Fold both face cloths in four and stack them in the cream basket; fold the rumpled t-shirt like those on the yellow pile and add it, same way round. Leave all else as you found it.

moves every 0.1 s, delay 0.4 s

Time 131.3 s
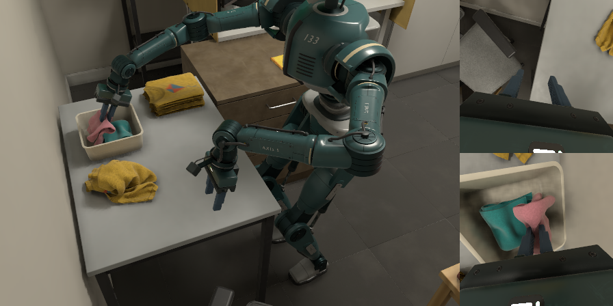C543 R391724531458589483418454466012e471664588 L489709426481598493463500593051e571648408

R510512504504500492500
R510511505503500492500
R509508504503500493500
R506506503502500495500
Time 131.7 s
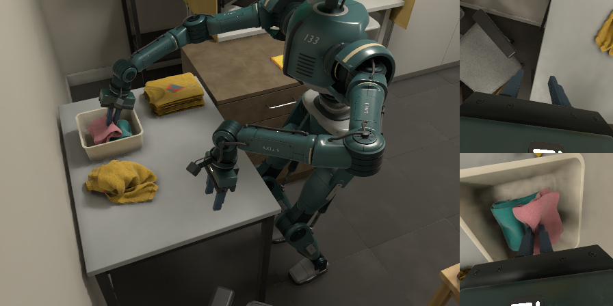C543 R395730533465593486415462464012e472666587 L489709426481598493463500593051e571648408

hold
hold
hold
R503500502501501498500
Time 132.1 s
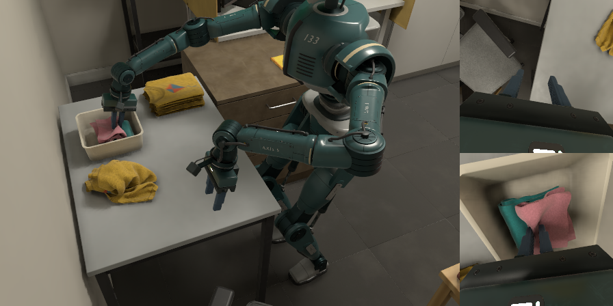C543 R399734534476597490411474463012e472667583 L489709426481598493463500593051e571648408

R506498503501501497500
R506498504502501496500
R504498503501501497514e499494500
R503499501501501498505
R502500501501500499512
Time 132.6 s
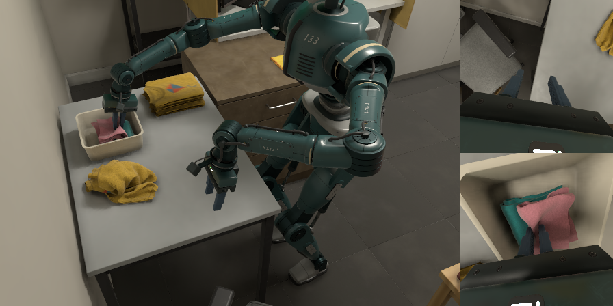C543 R400734535478597491410476463012e472667584 L489709426481598493463500593051e571648408

R501501500500500499500
R500500500500500499516
R500500500
R500500500500500499522
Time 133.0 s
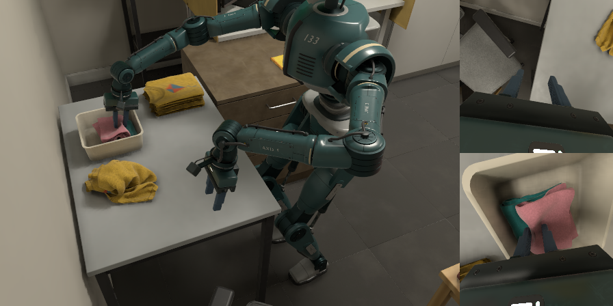C543 R402734536481598493409480464026e472665584 L489709426481598493463500593051e571648408

hold
R501499500
R501493501500502500500
R501485501499504501500
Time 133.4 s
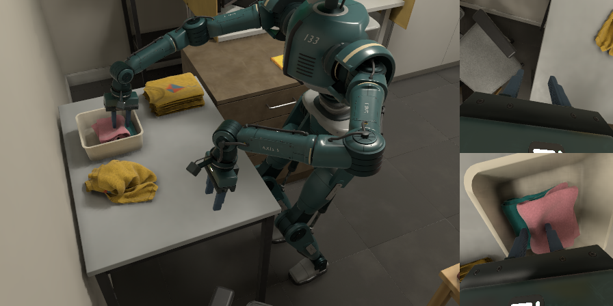C543 R402734536482598493409481464040e472665583 L489709426481598493463500593051e571648408

R501476500499505501500
R501470501499505500500
R502473500499503500500
R501481501499502500500
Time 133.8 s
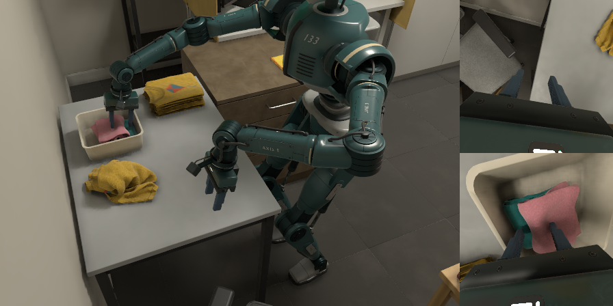C543 R402732536482598493408481466053e472664585 L489709426481598493463500593051e571648408

R501491500
R500497500
R500500500
hold
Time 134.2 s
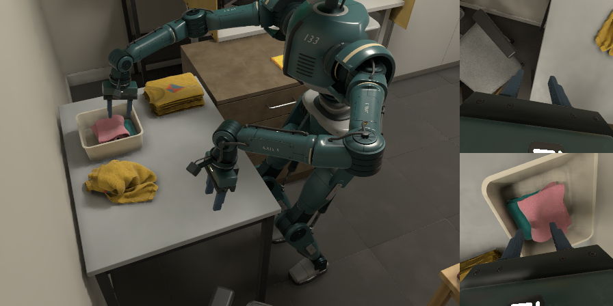C543 R403722536481598493406480471053e471660589 L489709426481598493463500593051e571648408

hold
R502500500 L502500501 B502500500
R505500502 L505500502 B505500500
R508501503 L508500502 B508500500
R510501503 L510501503 B510499499
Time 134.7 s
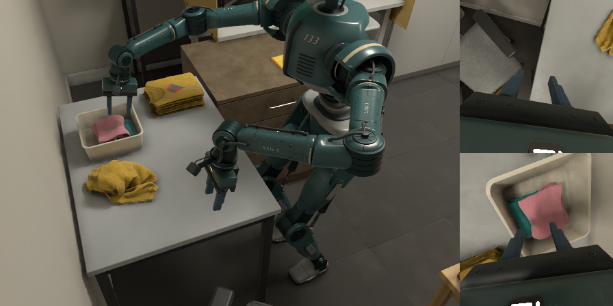C543 R403719536481598492406480472053e471659589 L489709426481598493463500593051e571648408

R511501504 L512500504 B512499499
R512501505 L513500505 B514499500
R513501505 L513500504 B514500500
R513500504 L512501504 B514500499
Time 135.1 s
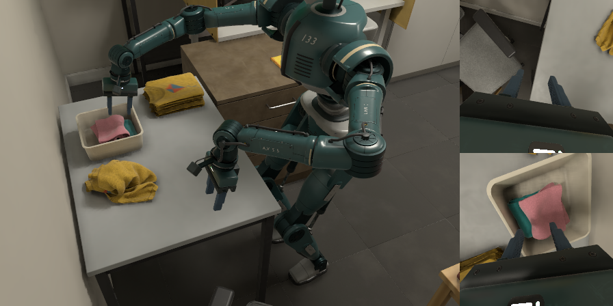C543 R404719536481598492406480472053e468659593 L489709426481598493463500593051e571648406

R512500503 L512500504 B512499499
R509500503 L510500503 B510499500
R507500503 L507500502500499500500 B507500500
R504499501e500496503 L504500501 B504500500
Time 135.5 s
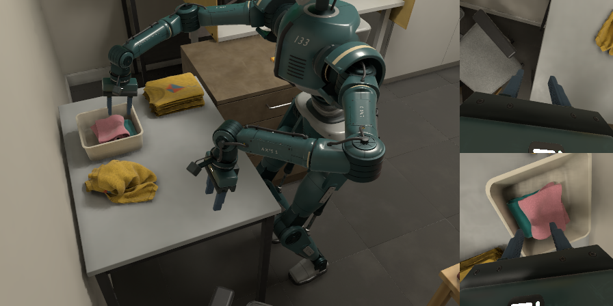C543 R403719536481598492406479472053e463659597 L489709425480598493464500593051e569649403

hold
hold
hold
hold
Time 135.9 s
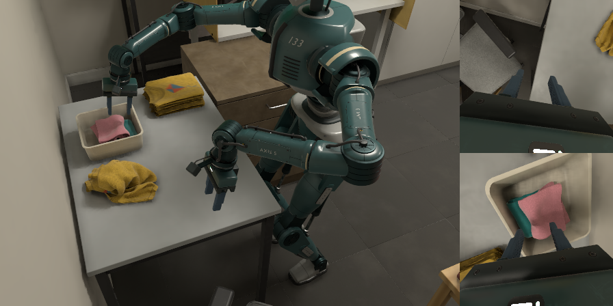C543 R403719536481598492406480472053e461658599 L489709425480598493463500593051e569649402

R500508500502498497496
R500516500503497493493
R499519499504496491500
R499518499504496492496
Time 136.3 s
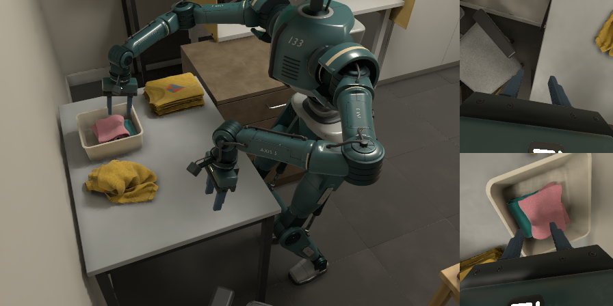C543 R403719536481598492406480472053e461658599 L489709426481598492463500593051e569649402

R499519500504496492500
R499518500504496493500
R499511500502498496500
hold
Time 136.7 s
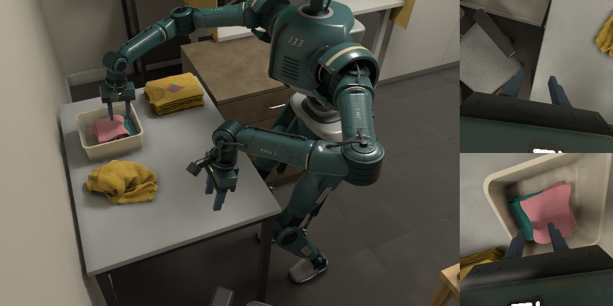C543 R403726536493600497406492466042e460661591 L489709425481598492463500593051e569649402

R500499500500500500500
R500499500
R500500500
R500502500
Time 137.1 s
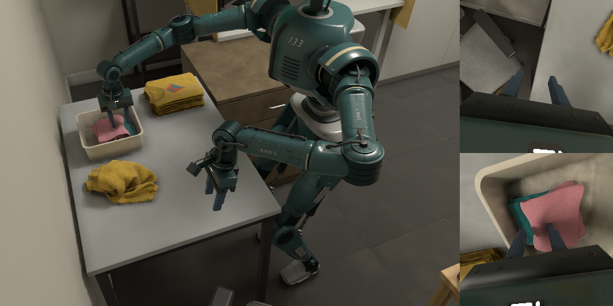C543 R403732536500600500407500463042e460664584 L489709425481598492463500593051e569649402

R500505500
R500506500
R500506500
R500506500
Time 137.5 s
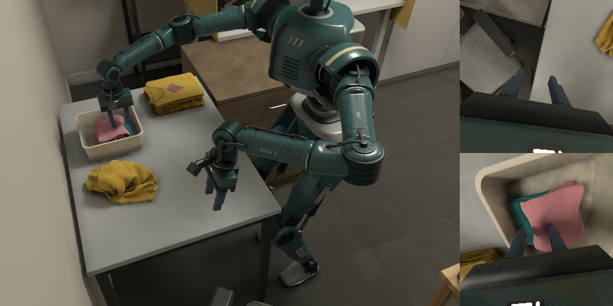C543 R403732536500600500407500463042e460664584 L489709426481598492463500593051e569649402

R500506500
R500506500
R500506500
R500506500
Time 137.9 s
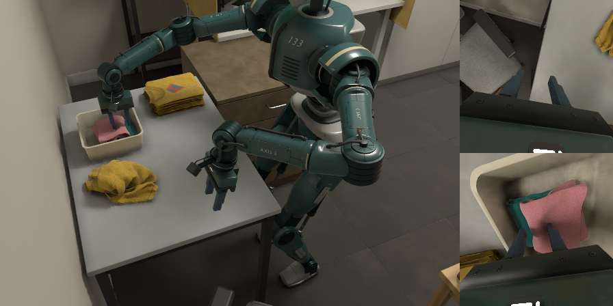C543 R403734536500600500407500463042e460665583 L489709426481598492463500593051e569649402

R500506500
R500507500
R500506500
R500500500
